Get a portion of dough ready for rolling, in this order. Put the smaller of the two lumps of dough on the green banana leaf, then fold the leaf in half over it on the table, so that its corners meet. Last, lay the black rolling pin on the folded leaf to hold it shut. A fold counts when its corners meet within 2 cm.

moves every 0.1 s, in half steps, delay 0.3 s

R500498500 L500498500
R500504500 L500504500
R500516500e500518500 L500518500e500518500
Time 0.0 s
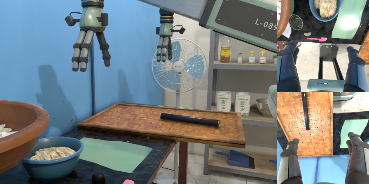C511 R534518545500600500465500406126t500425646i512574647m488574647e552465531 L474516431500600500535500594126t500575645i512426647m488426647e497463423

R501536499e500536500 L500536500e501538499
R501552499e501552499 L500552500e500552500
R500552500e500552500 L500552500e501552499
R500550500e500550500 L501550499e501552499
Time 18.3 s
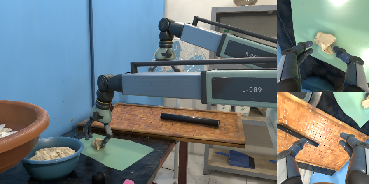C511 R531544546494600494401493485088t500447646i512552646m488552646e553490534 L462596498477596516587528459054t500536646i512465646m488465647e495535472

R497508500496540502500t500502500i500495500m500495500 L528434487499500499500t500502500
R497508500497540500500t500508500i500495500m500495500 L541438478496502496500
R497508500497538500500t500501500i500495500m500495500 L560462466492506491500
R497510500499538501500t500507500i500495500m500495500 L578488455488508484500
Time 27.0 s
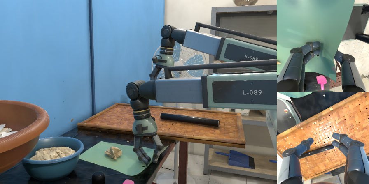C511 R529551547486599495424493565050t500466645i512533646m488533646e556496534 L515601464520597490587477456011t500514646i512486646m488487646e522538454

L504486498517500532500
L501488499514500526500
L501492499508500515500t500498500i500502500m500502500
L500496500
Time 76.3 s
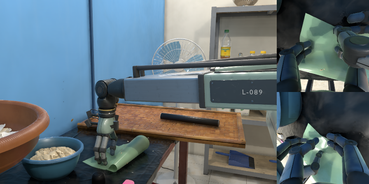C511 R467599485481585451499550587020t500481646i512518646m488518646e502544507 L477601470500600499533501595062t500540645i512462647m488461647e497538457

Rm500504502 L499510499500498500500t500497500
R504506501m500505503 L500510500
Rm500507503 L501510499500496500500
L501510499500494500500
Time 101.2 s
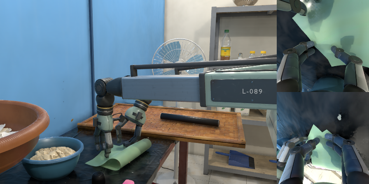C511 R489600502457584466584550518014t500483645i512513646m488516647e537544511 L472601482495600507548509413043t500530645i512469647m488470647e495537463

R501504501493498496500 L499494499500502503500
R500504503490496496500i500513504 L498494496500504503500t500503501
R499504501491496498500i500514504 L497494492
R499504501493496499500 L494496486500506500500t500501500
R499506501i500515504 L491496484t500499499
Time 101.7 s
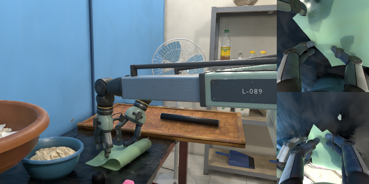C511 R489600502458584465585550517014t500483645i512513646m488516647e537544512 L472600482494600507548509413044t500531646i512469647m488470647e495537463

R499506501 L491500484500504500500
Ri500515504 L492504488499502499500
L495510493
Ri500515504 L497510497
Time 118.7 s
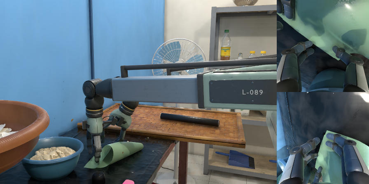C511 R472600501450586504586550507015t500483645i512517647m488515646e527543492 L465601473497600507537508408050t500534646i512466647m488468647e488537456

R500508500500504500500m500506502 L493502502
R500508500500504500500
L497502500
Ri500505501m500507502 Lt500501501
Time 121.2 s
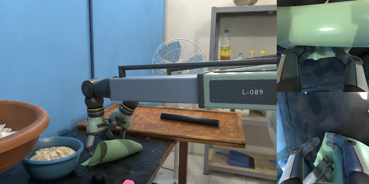C511 R472600500450587506587550503016t500483645i512517647m488516646e527543490 L470601473509600501443506418048t500532645i512465647m488468647e486538459

L504506496489502509500t500505500m500499500
Ri500499500 L507506493490488505500i500504500
L509506492493474502500t500503500i500505500m500498501
L512508492497464500500t500499500i500506500
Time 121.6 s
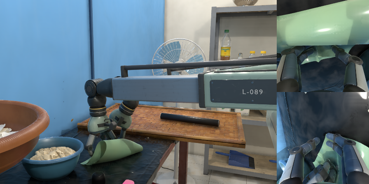C511 R472599500450587506587550503016t500483645i512517647m488516647e527543490 L471601473507600496433501426048t500533646i512466646m488469646e488538462

L512508492499464499500t500497500i500506500
Rm500511503 L509510492503472497500
L505512494504482496500
L503512494504492496500
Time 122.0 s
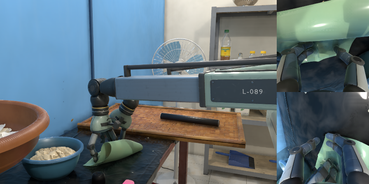C511 R472599500450587506587550503015t500483645i512516647m488516647e527543490 L473601472505600493444497417052t500537646i512467646m488467646e490538463

Ri500500499 L501512496504498496500
Li500502500m500501501
hold
Li500502500
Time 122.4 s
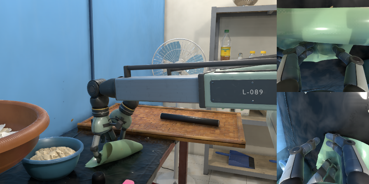C511 R472599500450587506587550503015t500483645i512516647m488516647e527543490 L474601472508600498456501410049t500534646i512469646m488466646e490538460

Lm500502501
hold
Lm500503501
R499504504 Li500501499
R500498503
R500490503 Lm500503500
R500484503500498500500
R503482508490494499500 Lm500504500
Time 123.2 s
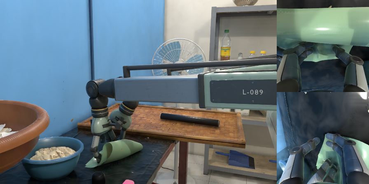C511 R472599500450586506587550503015t500483645i512516646m488516647e527543490 L474601472508600499456503410049t500534645i512469647m488466647e489538459

R506482514479488500500m500503500 Li500499501
R511484518467484500500m500494498 Li500498501
R514486520463480499500m500491497
R512490519462478501500m500491497 Lt500501500
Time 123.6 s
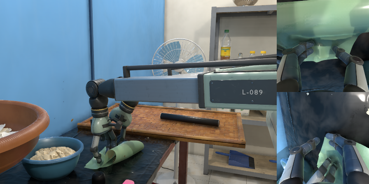C511 R473597501450587504587550503020t500483645i512516646m488525649e527541492 L474601472508600499455503411048t500533645i512470646m488467647e490538459

R509492516463478499500 Li500497500
R506496511476486500500
R502498507487494499500m500499500 Lm500504500
R500500500 Li500497500
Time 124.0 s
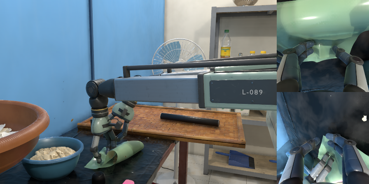C511 R475595503452585480587550503016t500483645i512516646m488519647e527539506 L474601472508600499455503411048t500533645i512469646m488467647e490538459

Li500497501
hold
Li500496501
R503498500 L501510499495500503500t500501501
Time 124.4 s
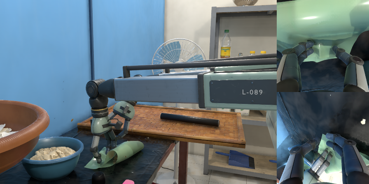C511 R476594505453582468587550502015t500483645i512516646m488516646e527541514 L474601472508600499455503411048t500534645i512468646m488467646e490538459

R506498500 L501508501492500506500
R508498500 L501506501488500511500
R510500498 L501504501486500512500i500496501m500503501
R511500499 L501504501485500511500t500499500
R508498500 L501504501486500509500m500501501
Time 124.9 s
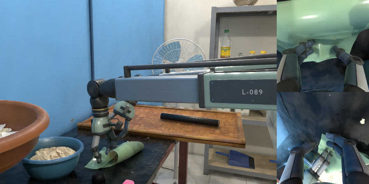C511 R476594505453583468587550502015t500483645i512516646m488516646e527540514 L474601472507600497455501411049t500534646i512468646m488468646e491538460

R507498501 Lm500500501
R504498498
Lm500499501
hold
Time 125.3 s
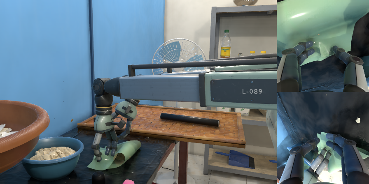C511 R478594504453583468587550502015t500483645i512516646m488516646e529540513 L474601472501600490455491411048t500534646i512467647m488470646e494537464

R500500500 Lm500498501
hold
Lm500497501
L500508500497500500500
R501498499 L499508499496508502500i500498501m500496501
R505496497500502500500 L496508499496520504500
R510494495500504500500 L494508497497532506500m500496501
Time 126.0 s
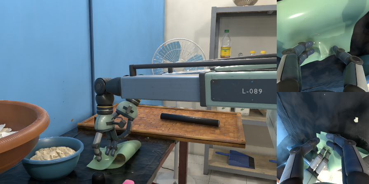C511 R479594504453583468587550502015t500483645i512516646m488516646e530540513 L474600472500599489455490411048t500534646i512467647m488470646e494537464

R514494494500504500500 L493510499499540507500m500496501
R515494492500506500500 L493510499500542506500m500496501
R517494493500506500500 L493510499502538507500i500500501m500496501
R514494494500506500500 L497508497506526514500m500496501
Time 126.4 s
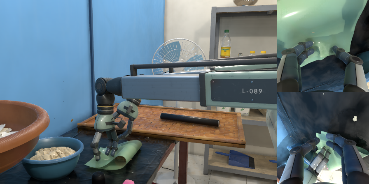C511 R480594504453582468587550501015t500483645i512516646m488516646e531540513 L473600472497599488447488416049t500534646i512466647m488469647e495537464

R512494495500504500500 L501506496513514522500i500501500
R510496495 L505506491517500523500
R507496495500502500500 L507506490517490523500i500501501m500499500
L507506490512478516500m500502499
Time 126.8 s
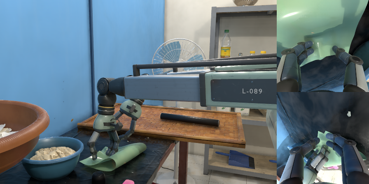C511 R483593503452582470587550498015t500483645i512516646m488516646e535539511 L472600472490599492430488430050t500534646i512465647m488467647e498537462

R501498499 L505506491505472510500
L503506494500476503500
hold
L500506497499496501500
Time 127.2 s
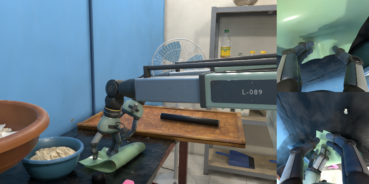C511 R484592502451582471587550497015t500483645i512516646m488516646e536539509 L473600471478597501434486426050t500534646i512469646m488465647e507538456

Li500497502
hold
L499508499499498501500i500496502
L501508496501486499500
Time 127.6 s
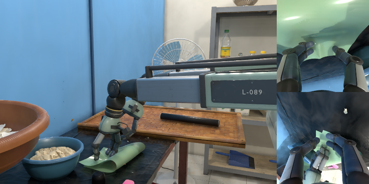C511 R484592502451582471587550497015t500483645i512516646m488516646e536539509 L473600470477597500443486419049t500534646i512469646m488467647e507538456

L504510493504474493500
L504512490507466490500
L504512490509464487500i500495502
L502514491511470485500
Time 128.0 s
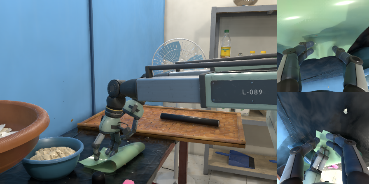C511 R484592502451582471587550497015t500483645i512516646m488516646e537539509 L474600470478597500446487417049t500534646i512469646m488467647e507537456

L501514493512478484500i500494501
L500512494512488484500
L498508496513496485500
L498500496519496482500i500494502
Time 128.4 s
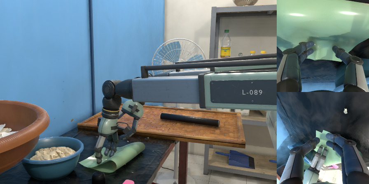C511 R484592502451582471587550497015t500483645i512516646m488516646e537539509 L474601469486599503463497407049t500534646i512469647m488467647e504537454

L497496497526492477500t500501500i500495501
L494496497526484477500
L493498499523478480500i500502499
L492500500516470488500i500504499
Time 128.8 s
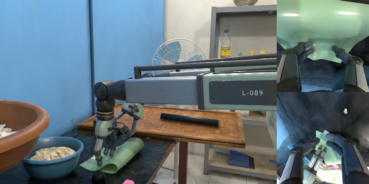C511 R484592502451582471587550497015t500483645i512516646m488516646e537539509 L474600468496599512468510406050t500533646i512464648m488467647e499537449

L492502500508462494500
L490504502504458498500t500501500
L490504502501456499500
L492504500500456500500i500501500
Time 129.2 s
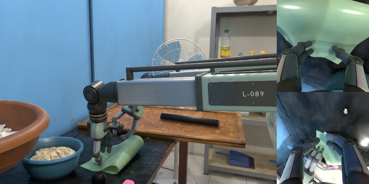C511 R484592502451582471587550497015t500483645i512516646m488516646e537539509 L473599468503597524484524404050t500533645i512465647m488467647e493537442

L490504502499456499500t500504501i500499500m500498500
L490504502496456499500t500505501
L489504503494456497500t500508501i500496500m500496500
L488504505494458497500t500509501
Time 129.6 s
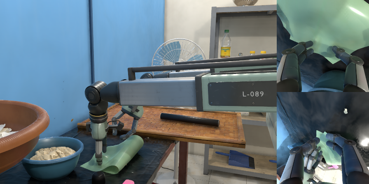C511 R484592502451582471587550497015t500483645i512516646m488516646e536539509 L470600468497597524510524404048t500533645i512467647m488467647e494537442

L488504505494458497500t500511501i500495500m500496500
L487506502493460496500t500510500m500497500
L490506502493466496500t500509500
L493506502494478497500
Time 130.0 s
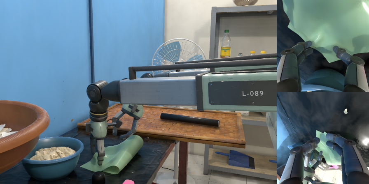C511 R484592502451582471587550497015t500483645i512516646m488516646e537539509 L468600468493598519536520409055t500537645i512464647m488464647e495537444

hold
hold
Lt500502501
Lt500501501
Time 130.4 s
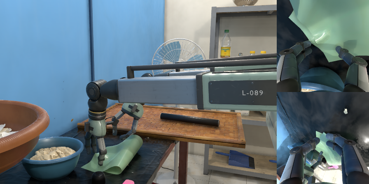C511 R484592502451582471587550497015t500483645i512516646m488516646e536539509 L466600469492599512553515416065t500543645i512461647m488462647e493537448

Lt500500501
L501508501496506499500t500499501
L502510504489512498500t500499500
L503512505483514498500t500499500
L503514505483510498500t500497500i500503500m500503500
L502512504486506498500t500492499i500507499m500507499
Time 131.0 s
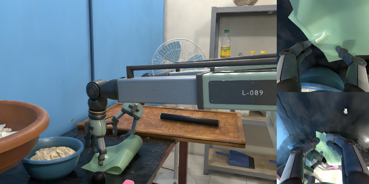C511 R484592502451582471587550497015t500483645i512516646m488516646e537539509 L467600469493599510552513415064t500543646i512461647m488461647e493537449

L500512503489504498500t500489499i500509499m500509499
L500512503493502499500t500490499
L501512501t500494500
Lt500497500i500506500m500503500
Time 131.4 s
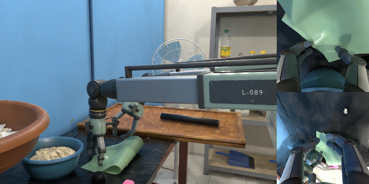C511 R484592502451582471587550497015t500483645i512516646m488516646e536539509 L467601469495600500547502412058t500540645i512463647m488465646e491538455

Lt500499500
Li500504501m500501501
Lt500500501
hold
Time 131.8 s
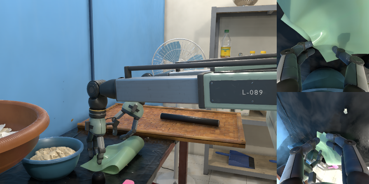C511 R484592502451582471587550497015t500483645i512516646m488516646e537539509 L467602469495600498546501411047t500533645i512466646m488471646e491538457

L500500500500500500500
hold
Li500504500
R500498500
hold
L500498500
hold
Lt500499500m500501500
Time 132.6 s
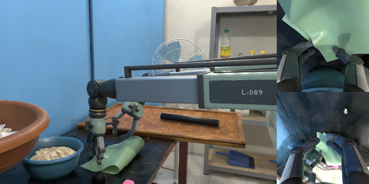C511 R484592502451582471587550497015t500483645i512516646m488516646e537539509 L467601470495600498546501411046t500534646i512469646m488471647e491538457

Lt500499500i500502500
R499498499 L500500500i500501500
R493496493500498500500 L501506499t500502500i500497500m500496500
R487494488500496500500 L501512499499500499500t500506500i500492500m500491500
R478496480500492500500 Lt500508500i500489500m500488500
R474500472500492500500 Lt500509500i500489501
R477504469500492500500 Lt500509500i500488501
R483510471500494500500 Lt500509500i500487501m500496500
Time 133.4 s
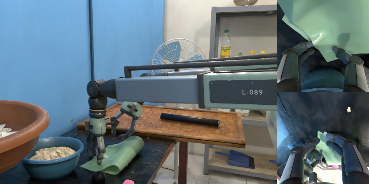C511 R483592501452582470587550498015t500483645i512516646m488516646e535538509 L467601469495600498546500411049t500534645i512469646m488467647e491538457

R492518482 Lt500508500i500485501m500497500
R497526492 Lt500508501i500485502m500497500
R501528499 Lt500508501i500485502
R503526503 Li500486502
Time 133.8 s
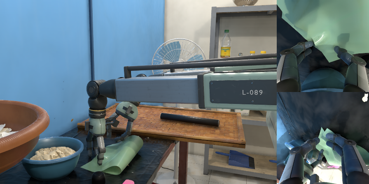C511 R479593496453582468587550502015t500483645i512516646m488516646e531539506 L467602469495600498546500411059t500539645i512466645m488461646e490538457

R503522505 Li500487501m500501500
R503520505 L501510501497500500500t500500501i500497501
R502514504 Lt500492499i500506500m500506499
R500508506 Lt500485498i500513499m500511499
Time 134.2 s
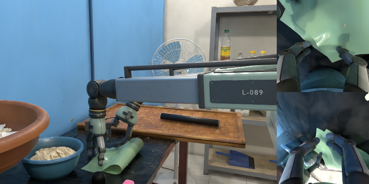C511 R479598495453582468587550502015t500483645i512516646m488516646e530543506 L467601469495600498546501411069t500545646i512459646m488458646e491538457

R500506506i500503502 Lt500482497i500515499m500513499
Ri500505502 Lt500486498i500514499
R500504503i500506503 Lt500492500i500511500
Ri500508503m500501501 Lt500497500i500509500m500503500
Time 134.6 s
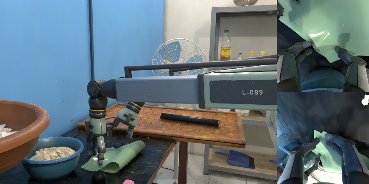C511 R480600496453582468587550502013t500483645i512512645m488516646e531545506 L467602470495600498546501411056t500537645i512462645m488465646e491538457

Ri500509504 Lt500499501i500506501
Ri500510504 Lt500500501
Ri500511504 Lt500501501m500499501
Ri500512504 Lm500499501
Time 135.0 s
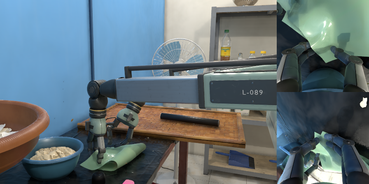C511 R480600497453582468587550502013t500483645i512511645m488515646e531545507 L467602470495600498546500411040t500529644i512470645m488473645e491538458

R500502500499498499500 L500508497501500499500t500501501i500503501m500498501
R499494501496496499500i500513504 L499506499507500498500t500506501i500496501m500493501
R497490500494496500500i500514504 L497504500513500498500t500512501i500488501m500487501
R496488496i500513503m500501500 L497502503514500502500t500515500i500485500m500485500
R493492493m500501500 L497502503511500502500t500515501
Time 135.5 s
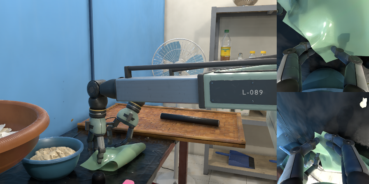C511 R480600497454582467587550503013t500483645i512512646m488516647e531545507 L467601470495600499546501411041t500530645i512471646m488472646e491538457

R494498492 L499502504t500513500
R494506495i500503501 L496504504t500510500
R496512496i500501501m500499500 L496504507t500508500i500499500
R497516497i500501501 L496504507501500501500t500505500
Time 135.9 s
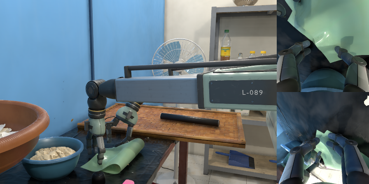C511 R479598496454582465586550503019t500483645i512522648m488516647e530544508 L466601470495600505546507412067t500542645i512458647m488457647e491537454

R499516499i500502501 L497504506
R500514500 L496504504t500500501
R500512506m500501500 L496504504t500498501
R500510508 Lt500497501
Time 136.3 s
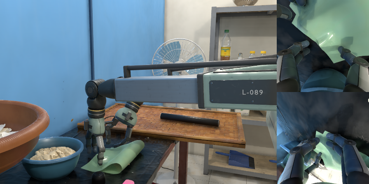C511 R479599496454582465587550503015t500483645i512516647m488516647e529545507 L466601472495600506546508411077t500550645i512456646m488456647e490537455

R501510511i500510503 Lt500495500
R502508513i500511504 Lt500494500
R504508514i500513504 Lt500494500
R503506511i500514504 Lt500494500
